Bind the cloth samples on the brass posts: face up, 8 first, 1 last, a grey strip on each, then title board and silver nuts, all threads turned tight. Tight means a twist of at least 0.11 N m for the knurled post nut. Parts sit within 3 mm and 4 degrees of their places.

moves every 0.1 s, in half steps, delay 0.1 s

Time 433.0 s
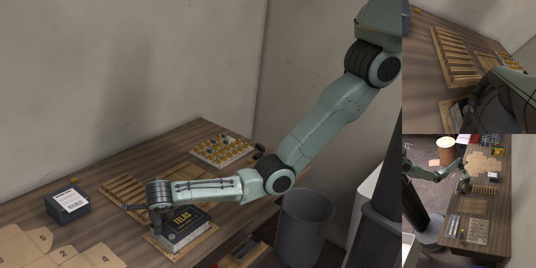C528 R471714474500600500500500600005t521538628i524570630m508554575r487552567e557654468

R500500498500542498500
hold
hold
R500502498498498500500t505509496i501492496
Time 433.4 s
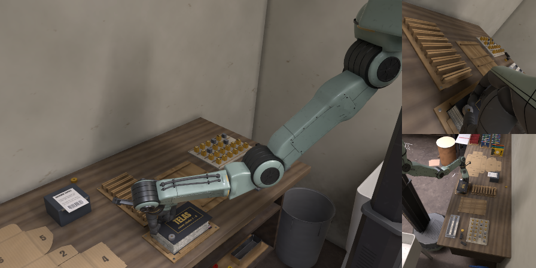C528 R471714474500600501530500595005t520539628i524570631m508554575r487552567e548646466

Rt502504499i500497499
R498500500500496500500t500499500i500501500
R498498500
R500498500500496500500t500498500i500501500
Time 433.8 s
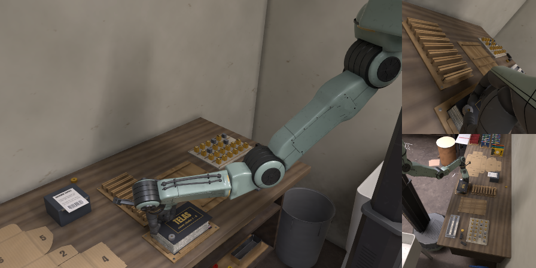C528 R471714474500600500527500596005t520538628i524571631m508554575r487552567e549646467

R502496500500490500500i500501500
R502496500500468500500t500497500i500502500
R500498502500444500500t500494500i499507499m500499503r500499502
R502500502500432500500t501495500i499507499m500498508r500497507
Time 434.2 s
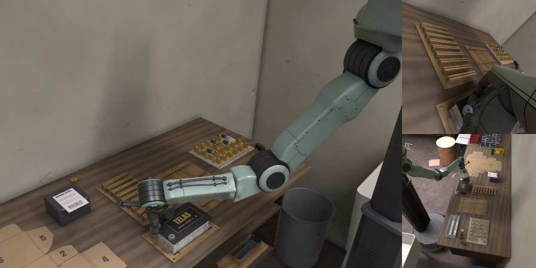C528 R471713473500600500510500600009t520536628i524573631m508554575r487552567e553650467

R500500502500428500500t501498501i499506500m500498509r500497508
R500502504500428502500t502500500m500499508r500498508
R498502504500428502500m499500506r500499506
R498500502500426502500t501500500m499501504
